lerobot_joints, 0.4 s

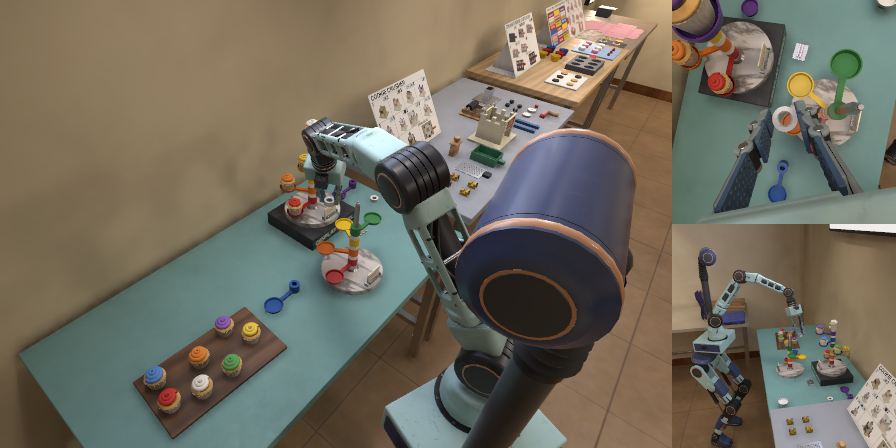R joints -28 32 -30 84 -3 50 49, 653 -14 280, 31 -29 -91, -69 -72 -1, 31. Torso joints 326. Base. Camera -187 472 996, 65 -40 -64, -49 -87 4
{"j1.pos": -27.8, "j2.pos": 31.9, "j3.pos": -30.4, "j4.pos": 84.1, "j5.pos": -3.0, "j6.pos": 49.9, "j7.pos": 49.2, "grip.pos": 22, "t1.pos": 326.4, "forward.pos": 0.0, "left.pos": 0.0, "turn_left.pos": 0.0}

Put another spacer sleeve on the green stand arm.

{"j1.pos": -30.9, "j2.pos": 23.5, "j3.pos": -35.3, "j4.pos": 90.0, "j5.pos": -7.7, "j6.pos": 53.2, "j7.pos": 53.7, "grip.pos": 0, "t1.pos": 326.4, "forward.pos": 0.0, "left.pos": -0.1, "turn_left.pos": 0.0}
